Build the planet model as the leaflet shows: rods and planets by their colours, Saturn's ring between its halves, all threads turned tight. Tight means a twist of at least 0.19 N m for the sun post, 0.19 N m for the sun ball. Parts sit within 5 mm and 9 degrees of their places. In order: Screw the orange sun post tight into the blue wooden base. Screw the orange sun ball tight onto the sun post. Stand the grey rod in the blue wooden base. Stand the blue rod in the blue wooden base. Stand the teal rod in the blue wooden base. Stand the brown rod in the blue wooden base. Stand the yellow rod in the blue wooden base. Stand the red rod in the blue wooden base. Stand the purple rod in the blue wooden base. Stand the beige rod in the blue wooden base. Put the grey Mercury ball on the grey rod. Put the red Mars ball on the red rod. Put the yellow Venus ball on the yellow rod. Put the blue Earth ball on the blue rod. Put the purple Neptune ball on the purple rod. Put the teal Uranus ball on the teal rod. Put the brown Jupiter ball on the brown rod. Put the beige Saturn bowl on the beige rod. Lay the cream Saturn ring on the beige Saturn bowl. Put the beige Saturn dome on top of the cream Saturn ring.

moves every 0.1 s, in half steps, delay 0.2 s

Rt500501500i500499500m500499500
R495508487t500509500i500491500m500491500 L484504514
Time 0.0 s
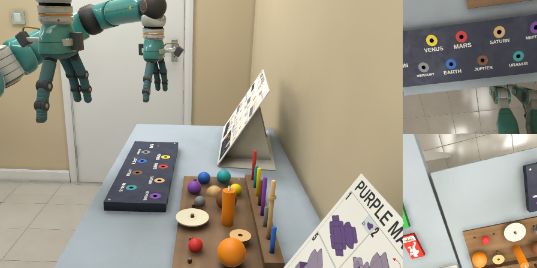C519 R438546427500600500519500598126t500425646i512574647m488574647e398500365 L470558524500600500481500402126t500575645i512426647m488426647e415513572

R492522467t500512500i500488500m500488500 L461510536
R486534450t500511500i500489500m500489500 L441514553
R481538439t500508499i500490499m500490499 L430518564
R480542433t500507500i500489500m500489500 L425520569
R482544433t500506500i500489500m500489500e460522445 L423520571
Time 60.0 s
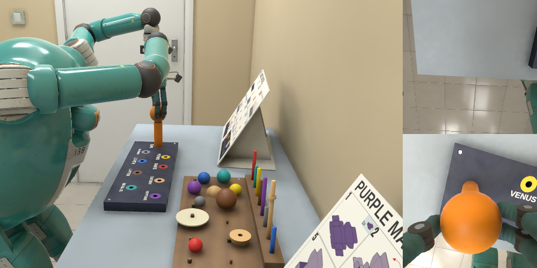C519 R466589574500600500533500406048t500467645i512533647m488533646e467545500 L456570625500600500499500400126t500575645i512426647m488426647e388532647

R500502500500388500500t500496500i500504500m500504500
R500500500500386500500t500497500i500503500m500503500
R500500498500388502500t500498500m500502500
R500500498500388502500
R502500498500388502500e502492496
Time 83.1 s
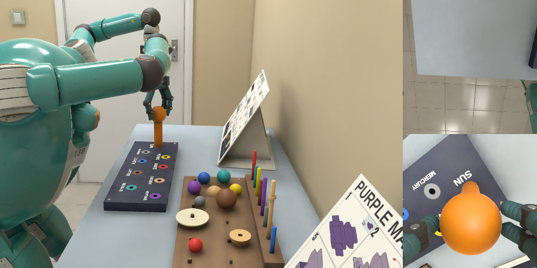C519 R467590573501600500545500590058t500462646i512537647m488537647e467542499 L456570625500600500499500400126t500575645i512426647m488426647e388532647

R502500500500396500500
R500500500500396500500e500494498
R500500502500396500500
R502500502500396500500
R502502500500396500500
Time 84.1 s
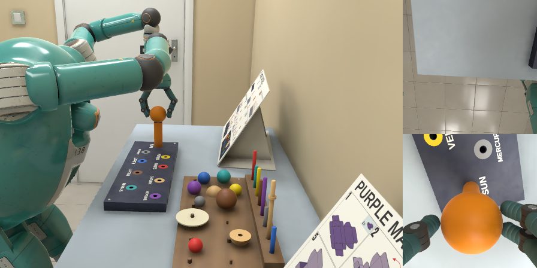C519 R467590574500600501400500502058t500462646i512537647m488537647e467541499 L456570625500600500499500400126t500575645i512426647m488426647e388532647

hold
R500500500
R500500500500500500500
hold
Rt500504500i500496500m500496500
R500500500500504500500t500505500i500495500m500495500
R500500500500510500500t500505500i500495500m500495500
R500500500500520500500t500505500i500495500m500495500
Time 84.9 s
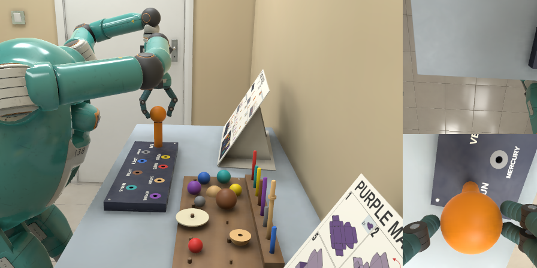C519 R467590574500600500403500475055t500463646i512536647m488536647e467541499 L456570625500600500499500400126t500575645i512426647m488426647e388532647

R502500500500532500500t500503499i500498499m500498499
R502500500500560500500t500506499i500495499m500495499
R500500500500586500500t500510497i500492498m500492498
R500500500500598500500
R500500498500600498500t500510498i500491499m500491499e502496500
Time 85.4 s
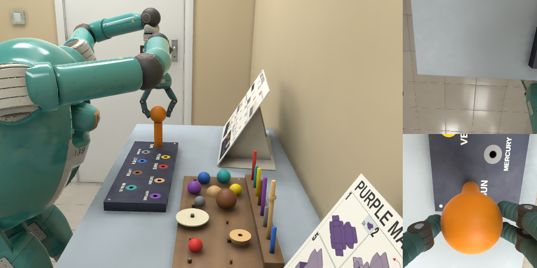C519 R467590574500600500400500502050t500467646i512533647m488534647e467541499 L456570625500600500499500400126t500575645i512426647m488426647e388532647

R500498498500600498500t500510498
R500498500500600500500
R500500500500602500500
R500500500500602500500
R500500500500600500500e498496502
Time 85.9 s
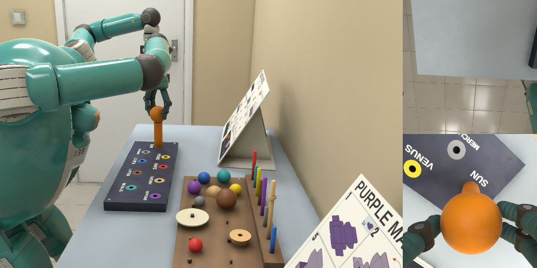C519 R467590573500600500440500580048t500467645i512532647m488533647e468542499 L456570625500600500499500400126t500575645i512426647m488426647e388532647

R500500500500600500500
R500500500500600500500
R498500500500602500500
R498500500498602500500
R500500500500598500500e500496502
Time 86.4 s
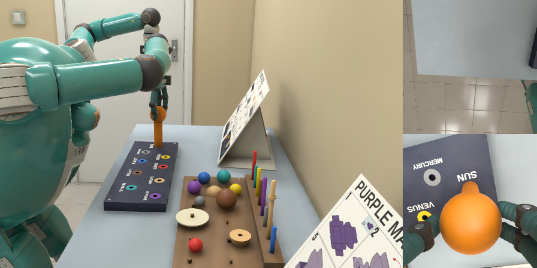C519 R467590573500600500536500593048t500467645i512532647m488532647e467542499 L456570625500600500499500400126t500575645i512426647m488426647e388532647

R500500500500586500500
R500500500500574500500
R500500500500560500500
R500500500500544500500
R500500500500526500500
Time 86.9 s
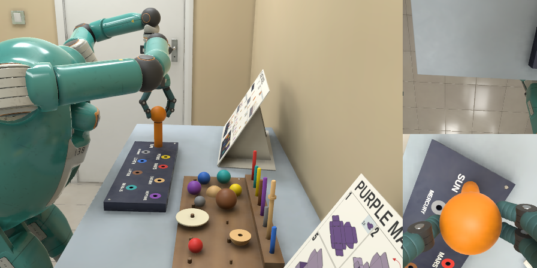C519 R467590573500600500589500545048t500467645i512532647m488532647e467542499 L456570625500600500499500400126t500575645i512426647m488426647e388532647

hold
hold
Rt500508499i500495499m500494499
Rt500503500i500498500m500498500
R500498500t500499500i500501500m500501500
Rt500498500i500502500m500502500
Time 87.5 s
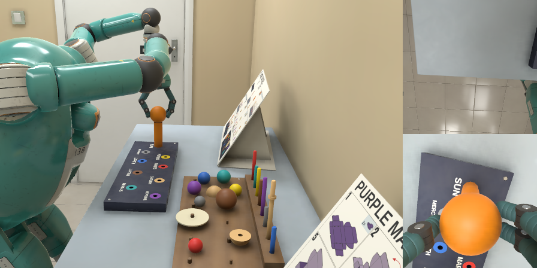C519 R467590573500600500597500525051t500465646i512533647m488534647e467543499 L456570625500600500499500400126t500575645i512426647m488426647e388532647

Rt500497500i500503500m500503500
Rt500496500i500504500m500504500
Rt500494500i500507500m500505500
hold
Rt500497500i500504500
hold
R500498500
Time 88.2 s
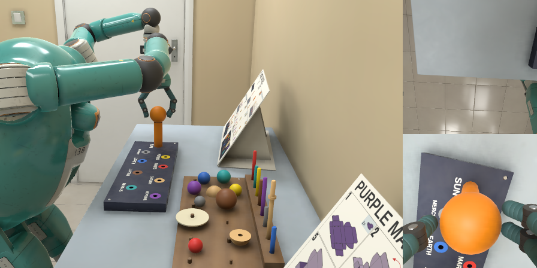C519 R467590573500600500597500525062t500460646i512539647m488539647e467543499 L456570625500600500499500400126t500575645i512426647m488426647e388532647

R500486500
R500468500
R500448500e496460503
R498430500e494438501
R498416500500494500500e487434505
R498406500500486502500e479426506
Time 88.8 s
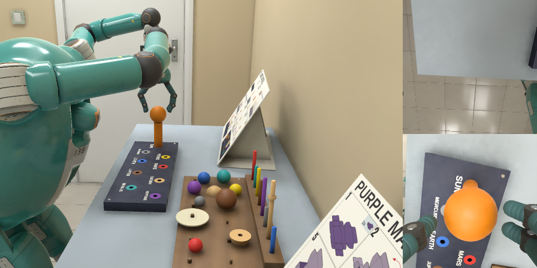C519 R467583573500600500597500525063t500459646i512540647m488539647e467538500 L456570625500600500499500400126t500575645i512426647m488426647e388532647

R500392500500478500500e471418509 Le500500500
R500382498500474500500e463418510
R500376496500470500500e452418512
R501372492500466500500e444422515
R518396466500464500500e475446493
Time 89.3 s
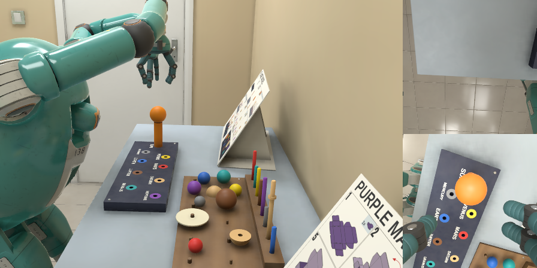C519 R467557573500600499592500538063t500459646i512540647m488539647e461518501 L456571625500600500499500400126t500575645i512426647m488426647e388532647

R536424438500462500500e513464459
R555472414500460500500e548472417
R560516403500458500500e564480389
R561544399500456500500e565496381
R558554400500454500500e552502385
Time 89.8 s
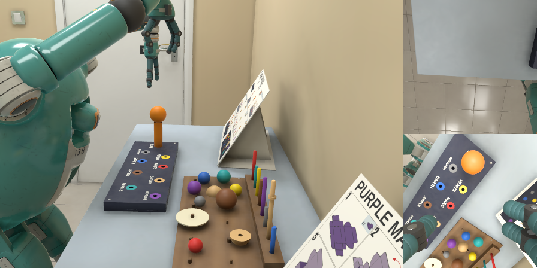C519 R475535559501600500572500570063t500459646i512540647m488539647e462503487 L456570625500600500499500400126t500575645i512426647m488426647e388532647

R558558402498454500500e545518395
R558554402498454500500e540530402
R560556401500454502500e536540404
R560556401500452500500
R558558402498452500500
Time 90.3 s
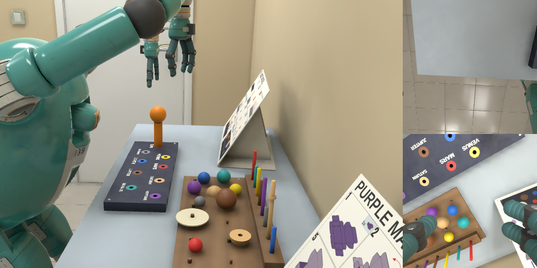C519 R491549532501600500536500593063t500459646i512540647m488539647e474508458 L456570625500600500499500400126t500575645i512426647m488426647e388532647

R558554404498452500500
R558554402500452500500
R558556400500454500500
R558556402498454500500e496536431
R558554402498454500500e492534435
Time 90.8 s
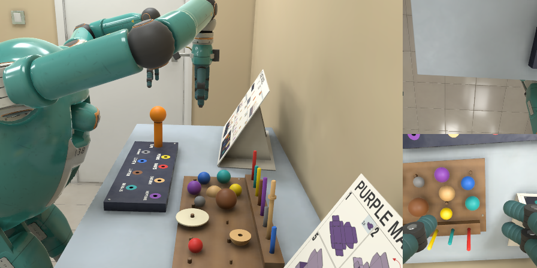C519 R505562508500600500497500600063t500459646i512540647m488539647e478519440 L456570625500600500499500400126t500575645i512426647m488426647e388532647

R558554402500456500500e489534438
R558556402500458500500e489536444
R558554402500460498500e488530452
R558558402500462500500
R558554402500464500500
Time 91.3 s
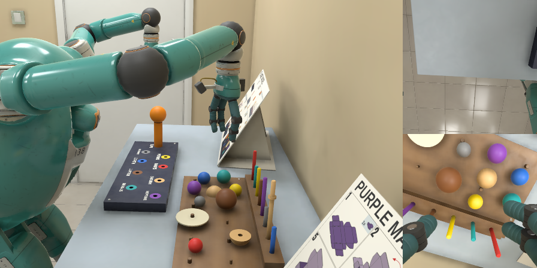C519 R523579479500600500454500589063t500459646i512540647m488539647e475531420 L456570625500600500499500400126t500575645i512426647m488426647e388532647

R556556404498468500500
R553556408498472498500
R548556417500476498500
R538552436500482498500
R525544459500486500500
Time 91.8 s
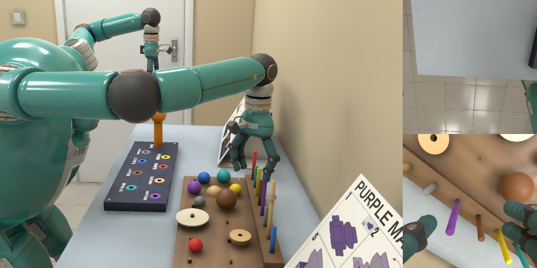C519 R536592456500600500432500573063t500459646i512540647m488539647e474538414 L456570625500600500499500400126t500575645i512426647m488426647e388532647

R512526481
hold
hold
hold
R502506498t500504500i500496500m500496500
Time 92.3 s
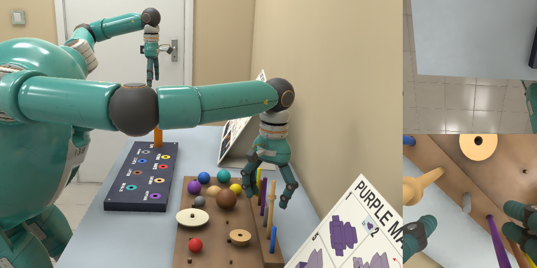C519 R542602446500600500425500566063t500459646i512540647m488539647e474543414 L456570625500600500499500400126t500575645i512426647m488426647e388532647

R504514498t500512500i500488500m500488500
R504520498t500512500
R502520498t500512500i500488500m500488500
R500518498t500502499i500498499m500498499
R502518500498500500500t500507498i500494498m500494498
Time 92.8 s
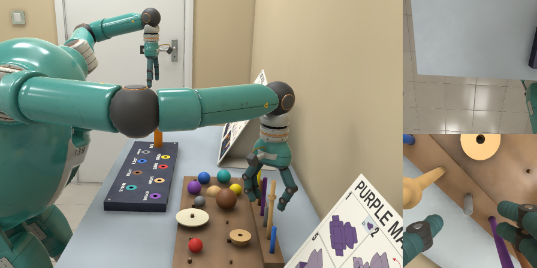C519 R543605446500600500425500566044t500469646i512530647m488530647e474545415 L456570625500600500499500400126t500575645i512426647m488426647e388532647

R502518500t500502500i500498500m500499500
R500518500t500506499i500495499m500495499
R500518498t500509498i500493499m500493499
R500518500500498500500t500500501i500499500m500500501
R500512500t500503500i500497500m500498500
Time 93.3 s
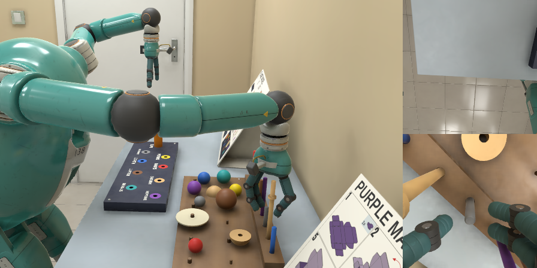C519 R543609446500600500425501566033t500475645i512525646m488525646e475547415 L456570625500600500499500400126t500575645i512426647m488426647e388532647

Rt500497501i500501501m500501501
hold
Rt500498501
Rt500505501i500496501
Rt500504502
Rt500505501i500496501
Rt500506500i500495500
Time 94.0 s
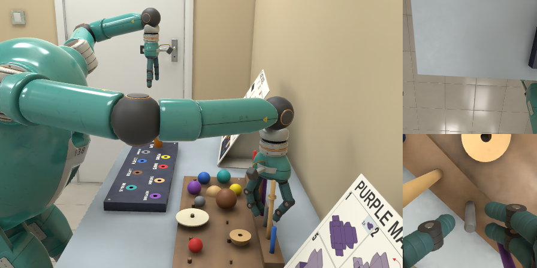C519 R543611446500600500424501565025t500479646i512521647m488522646e475548415 L456570625500600500499500400126t500575645i512426647m488426647e388532647

Rt500508499i500494499
Rt500508499i500494499
Ri500494499
Ri500494499
Ri500494499
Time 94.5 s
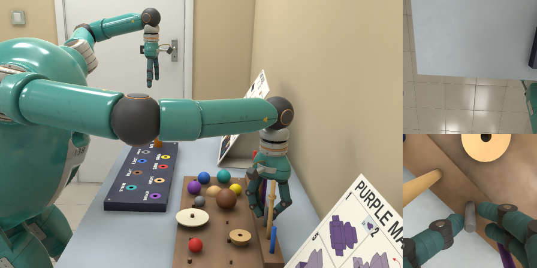C519 R543611446500600500424501565012t500489646i512514647m488522646e475548415 L456570625500600500499500400126t500575645i512426647m488426647e388532647

Rt500502499i500494499
Rt500504499i500494499
Rt500505498i500493498
Rt500507498i500492497
R500498500t500507498i500491496
